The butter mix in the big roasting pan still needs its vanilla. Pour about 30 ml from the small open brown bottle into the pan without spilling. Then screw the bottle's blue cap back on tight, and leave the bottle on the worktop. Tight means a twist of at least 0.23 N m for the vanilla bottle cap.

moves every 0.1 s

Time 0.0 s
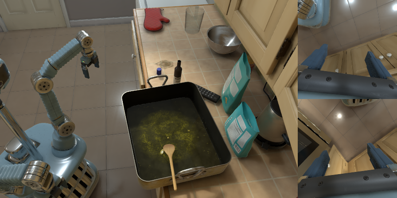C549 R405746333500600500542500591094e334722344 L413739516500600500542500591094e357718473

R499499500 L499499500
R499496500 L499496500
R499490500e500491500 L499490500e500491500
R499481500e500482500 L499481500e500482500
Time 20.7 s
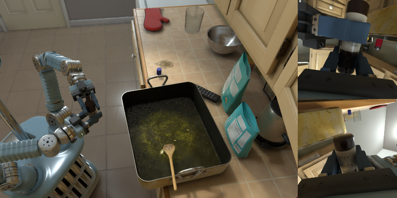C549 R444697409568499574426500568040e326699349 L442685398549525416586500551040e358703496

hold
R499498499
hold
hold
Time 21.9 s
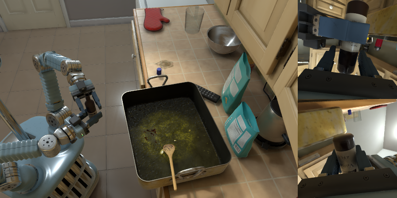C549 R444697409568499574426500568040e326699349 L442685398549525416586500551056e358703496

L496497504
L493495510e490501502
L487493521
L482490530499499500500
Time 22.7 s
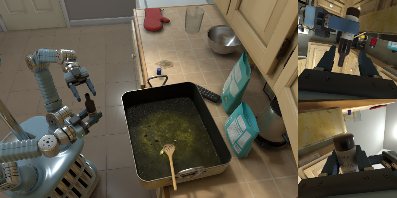C549 R444697409568499574426500568040e326699349 L434682416552523418583508555056e345707501

L503500525488490513500
L504501524488489513500
L505500524488489513500
L506500523488490513500
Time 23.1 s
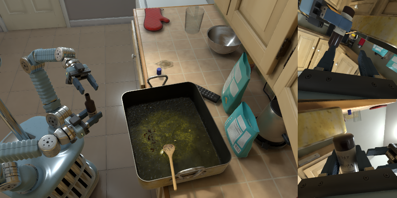C549 R444697409568499574426500568040e326699349 L436682426560519422571532563056e338709501

R498500499499501500500 L507501523487490514500
R498502498498501499500 L506501523487490513500
R497504496496501498500 L507501523487490513500
R498508494494502498500 L507501522487490513500
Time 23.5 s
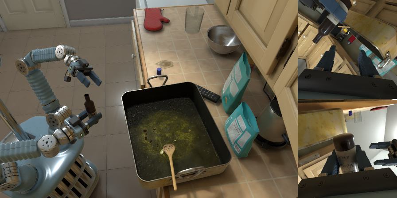C549 R443698408568501573427503568040e325699348 L439683435567517428554556563056e332710499

R497512491491503497500 L508502521487490513500
R496515490489504496500 L509502521487490513500
R495516488488504495500 L509501522487491513500
R496517488488504495500 L509501521487491512500
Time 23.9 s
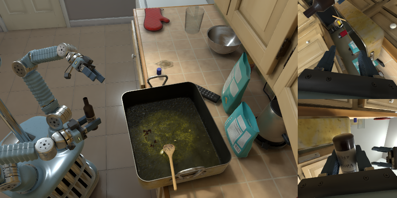C549 R442705404572507569431516571040e322699347 L443685444573518434533576557056e330710495

R496518487488504496500 L510502521487491512500
R496518487487505496500 L511502521487490513503
R495517487487505495500 L511502520487490513500
R495517488487505495500 L512502520486490513506
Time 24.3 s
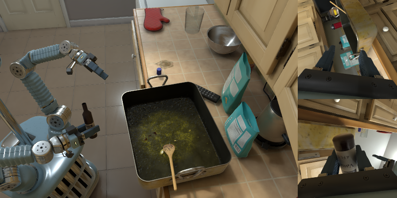C549 R441712399577513562437533570040e318700345 L447686452578519441511589544059e329708490

R496517487488504496500 L512503520486491512500
R496516488488504496500 L512503520486491512500
R497514489490504496500 L512502519486490512500
R497512491491503497500 L513502519486490512505
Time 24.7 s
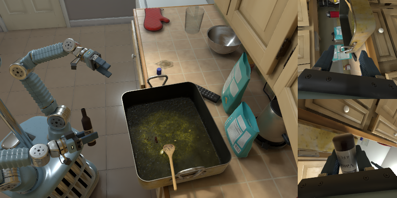C549 R440719394581518555444548567040e314701344 L453687460582522447491596525062e331706486

R498508494494502498500 L513503518486490512500
R498504496496502498500 L514503518486491512500
R498501498 L513503518486491512500
L514504518486490512504e514493487
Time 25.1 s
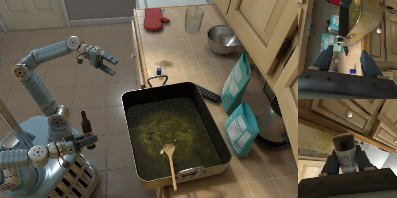C549 R439722392583519552447554565040e313701343 L458689468584526453472596504067e336703482

L514503518486490511500e514493487
L514503517486490511503
L515503517486490512500
L514504517486490512500
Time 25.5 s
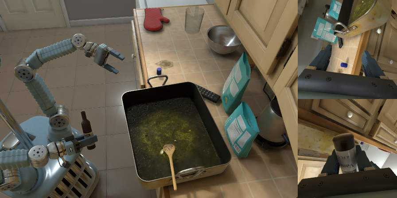C549 R439722392583519552447554565040e313701343 L464691475586532459458589480074e342700478

L515503517486489511500
L514503517486489511500
L515503516486489512500
L515504517486490512500
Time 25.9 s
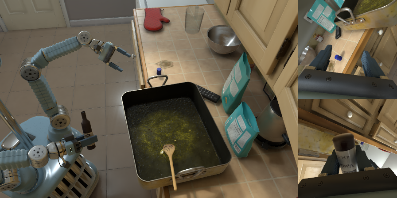C549 R439722392583519552447554565040e313701343 L471693481586538465449574457074e350698476

L515504516486490511500
L515504516487489511500
L515503515487489511500
L515503516487488511500
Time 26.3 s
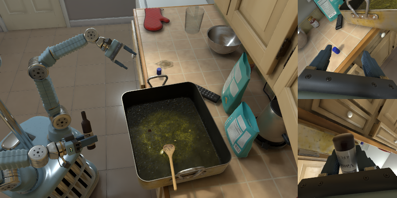C549 R439722392583519552447554565040e313701343 L477695488583546470446556437074e359697477

L515504516487488511500
L515504515487488511500
L515503515487488511500
L515503514487488511500
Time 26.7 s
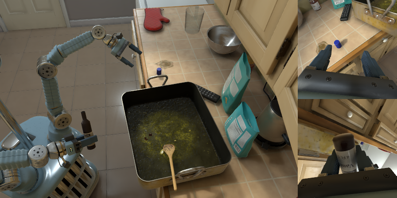C549 R439722392583519552447554565040e313701343 L484698494580554474451534419074e369698481

L515503514488488511500
L515504514488488511500
L514504514488488511500
L514503513489488511500
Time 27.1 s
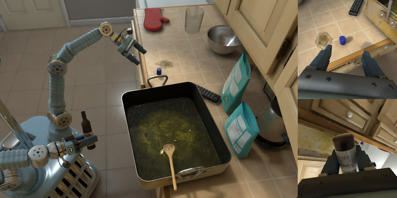C549 R439722392583519552447554565040e313701343 L490700500575562477462512408074e381701488

L511502511492491508500
L507501507494493505500
L502499504497496503500
L500498500
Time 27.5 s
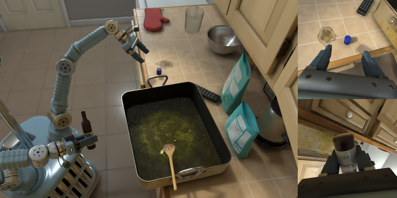C549 R439722392583519552447554565040e313701343 L494701504571567479472500404074e389705493

hold
hold
hold
hold
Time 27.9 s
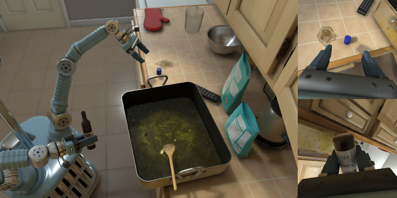C549 R439722392583519552447554565040e313701343 L494701504571567479472500404074e389705493

hold
L502500499
L506504498
L512510495
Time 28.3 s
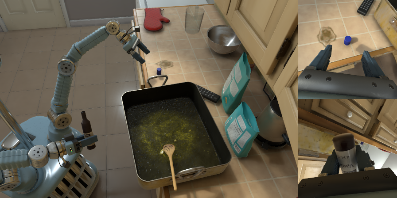C549 R439722392583519552447554565040e313701343 L495702503571567479472500404074e390706494

L516515493500500500497
L521519492
L524522492500500499494
L523520492
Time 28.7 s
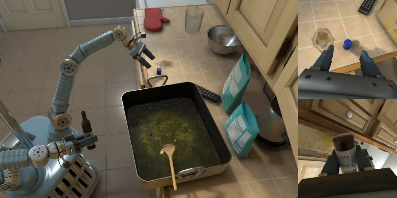C549 R439722392583519552447554565040e313701343 L504710501571567479471500404065e393707495

L519517493500500500495
L516514494500500500500
L514512495
L512510496
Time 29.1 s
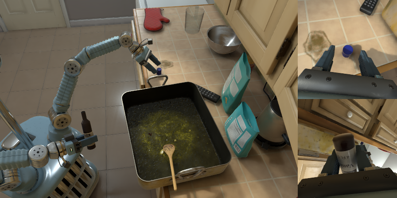C549 R439722392583519552447554565040e313701343 L511717498571567479471500404060e398710496

L510508496
L506505497
L504503498
hold
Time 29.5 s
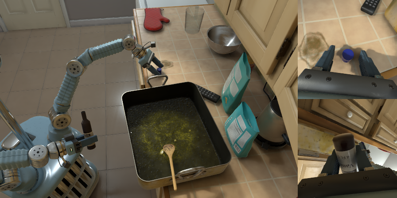C549 R439722392583519552447554565040e313701343 L515721497571567479471500404060e400711496

hold
hold
hold
hold
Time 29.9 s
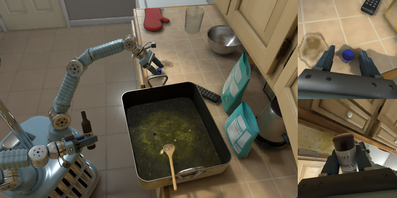C549 R439722392583519552447554565040e313701343 L515721497571567479471500404060e400711496

hold
L498497499
hold
hold
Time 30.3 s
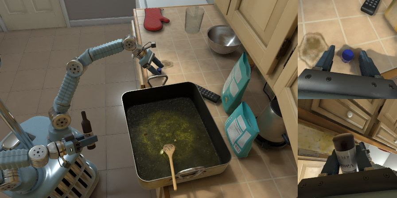C549 R439722392583519552447554565040e313701343 L515721497571567479471500404060e400711496

hold
hold
hold
L499498499500500500460
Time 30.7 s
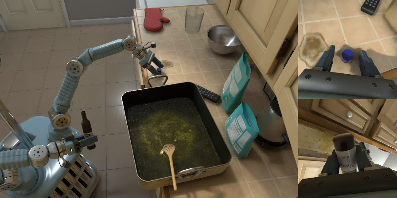C549 R439722392583519552447554565040e313701343 L515721497571567479471500404060e400711496

L499498499500500500460
L499498500500500500460
L499498500500500500460
L499498500500500500470
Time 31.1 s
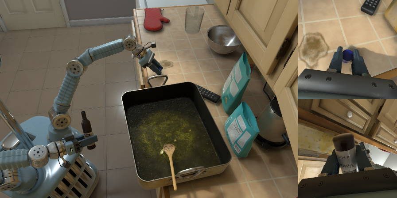C549 R439722392583519552447554565040e313701343 L515721497571567479471500404025e400711496

hold
L498496499
L497493499
L494488497500501499500
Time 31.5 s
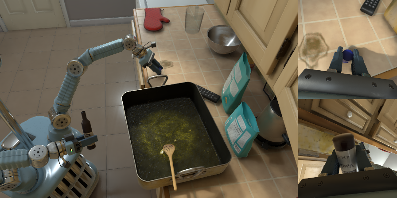C549 R439722392583519552447554565040e313701343 L515720497571567479471500404025e401711496

L489482492499502498500
L481478485498505497500
L472477477497508496500
L465478471495511495500
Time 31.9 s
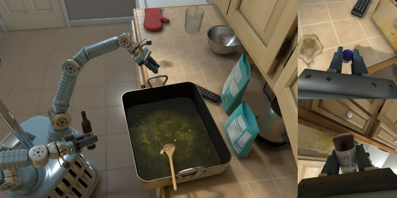C549 R439722392583519552447554565040e313701343 L508713491572564473465499406025e394708494

L460480465494513494500
L458483462494514493500
L457485461494514493500
L456486461494514494500e463487473
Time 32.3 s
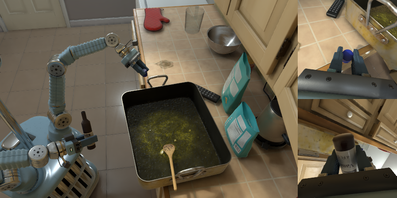C549 R439722392583519552447554565040e313701343 L493706477571554455449496414025e377700485

L455487461494515494500e466491476
L455488462494515494500e467494480
L454489462493515494500
L454490462493515495500
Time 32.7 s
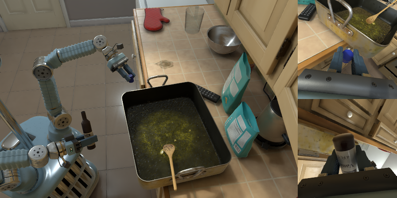C549 R439722392583519552447554565040e313701343 L475702461565543438433494426025e363697476

L454491461494515495500
L454491461494515495500
L454492461494515494500
L453492462493515494500e471505495
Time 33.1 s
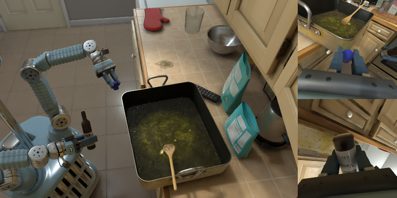C549 R439722392583519552447554565040e313701343 L457699446554533423419494441025e350698473

L453492463493515494500e473506496
L453492462494515495500e473506499
L453492462494515494500e474507502
L455492464494514494500e476508503
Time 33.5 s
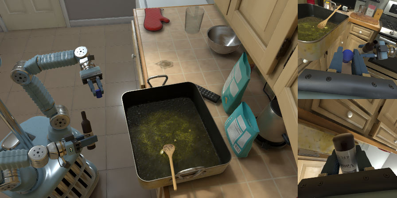C549 R439722392583519552447554565040e313701343 L439696431540521411409497458025e338700472

L459493468494513495500e480508504
L467494475495511497500e485506504
L477495483497508498500
L486497491498504498500
